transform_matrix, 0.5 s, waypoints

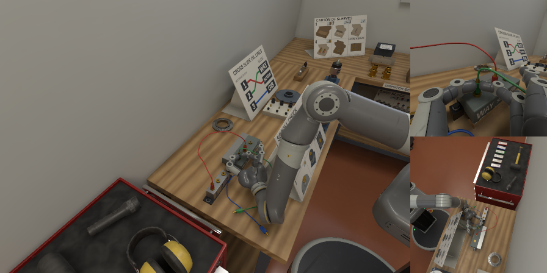R 626 232 73, 93 -36 2, -36 -93 0, 4, tips 0 -16 158, 30 95 176, 0 11 161, -30 95 176. Camera 156 743 783, 61 -44 -66, -61 -79 -4
matrix: -0.015 -0.356 0.934 0.626 0.005 -0.934 -0.356 0.232 1.000 -0.001 0.016 0.073; gripper: 0.004; thumb: 0.000 -0.016 0.158; index: 0.030 0.095 0.176; middle: 0.000 0.011 0.161; ring: -0.030 0.095 0.176

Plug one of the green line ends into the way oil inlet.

matrix: -0.011 -0.358 0.934 0.627 0.005 -0.934 -0.358 0.232 1.000 0.001 0.012 0.066; gripper: 0.000; thumb: 0.000 -0.004 0.151; index: 0.030 0.094 0.176; middle: 0.000 -0.009 0.148
